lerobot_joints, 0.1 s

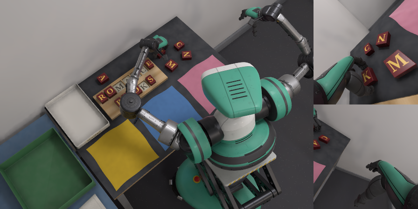R joints 74 76 -12 118 -100 100 -149, 495 -348 179, 0 0 -100, 100 0 0, 96, tips 15 -12 123, 21 106 124, 4 106 125, -13 107 122, -28 104 102. L joints 121 35 -98 81 106 -52 -30, 672 60 26, 18 6 -98, -35 94 0, 60, tips 15 -9 124, 23 -84 125, 6 -84 126, -10 -41 66, -21 -39 59. Torso joints 86. Base. Camera -265 517 1520, 40 -18 -90, -47 -88 -4
{"right_j1.pos": 74.3, "right_j2.pos": 76.2, "right_j3.pos": -12.1, "right_j4.pos": 118.1, "right_j5.pos": -99.5, "right_j6.pos": 100.3, "right_j7.pos": -149.3, "right_grip.pos": 100, "right_thumb_x.pos": 14.9, "right_thumb_y.pos": -12.0, "right_thumb_z.pos": 123.1, "right_index_x.pos": 21.1, "right_index_y.pos": 105.6, "right_index_z.pos": 124.2, "right_middle_x.pos": 3.9, "right_middle_y.pos": 106.3, "right_middle_z.pos": 125.3, "right_ring_x.pos": -12.6, "right_ring_y.pos": 106.7, "right_ring_z.pos": 121.6, "right_little_x.pos": -28.2, "right_little_y.pos": 104.4, "right_little_z.pos": 102.2, "left_j1.pos": 121.2, "left_j2.pos": 34.9, "left_j3.pos": -97.8, "left_j4.pos": 81.1, "left_j5.pos": 106.4, "left_j6.pos": -51.7, "left_j7.pos": -30.2, "left_grip.pos": 62, "left_thumb_x.pos": 15.2, "left_thumb_y.pos": -9.5, "left_thumb_z.pos": 124.2, "left_index_x.pos": 23.4, "left_index_y.pos": -84.1, "left_index_z.pos": 125.2, "left_middle_x.pos": 6.0, "left_middle_y.pos": -84.4, "left_middle_z.pos": 125.5, "left_ring_x.pos": -10.1, "left_ring_y.pos": -40.7, "left_ring_z.pos": 66.3, "left_little_x.pos": -21.2, "left_little_y.pos": -39.4, "left_little_z.pos": 59.2, "t1.pos": 86.1, "forward.pos": 0.0, "left.pos": 0.0, "turn_left.pos": 0.0}

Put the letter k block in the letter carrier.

{"right_j1.pos": 74.3, "right_j2.pos": 76.2, "right_j3.pos": -12.1, "right_j4.pos": 118.2, "right_j5.pos": -99.5, "right_j6.pos": 100.3, "right_j7.pos": -149.3, "right_grip.pos": 100, "right_thumb_x.pos": 14.9, "right_thumb_y.pos": -12.0, "right_thumb_z.pos": 123.1, "right_index_x.pos": 21.1, "right_index_y.pos": 105.6, "right_index_z.pos": 124.3, "right_middle_x.pos": 3.9, "right_middle_y.pos": 106.3, "right_middle_z.pos": 125.3, "right_ring_x.pos": -12.6, "right_ring_y.pos": 106.7, "right_ring_z.pos": 121.6, "right_little_x.pos": -28.2, "right_little_y.pos": 104.3, "right_little_z.pos": 102.2, "left_j1.pos": 121.2, "left_j2.pos": 35.0, "left_j3.pos": -97.8, "left_j4.pos": 81.1, "left_j5.pos": 106.4, "left_j6.pos": -51.7, "left_j7.pos": -30.2, "left_grip.pos": 49, "left_thumb_x.pos": 15.2, "left_thumb_y.pos": -18.5, "left_thumb_z.pos": 124.2, "left_index_x.pos": 23.4, "left_index_y.pos": -75.6, "left_index_z.pos": 125.2, "left_middle_x.pos": 6.0, "left_middle_y.pos": -75.9, "left_middle_z.pos": 125.5, "left_ring_x.pos": -10.1, "left_ring_y.pos": -40.7, "left_ring_z.pos": 66.4, "left_little_x.pos": -20.9, "left_little_y.pos": -39.5, "left_little_z.pos": 59.3, "t1.pos": 86.1, "forward.pos": 0.1, "left.pos": 0.0, "turn_left.pos": 0.0}
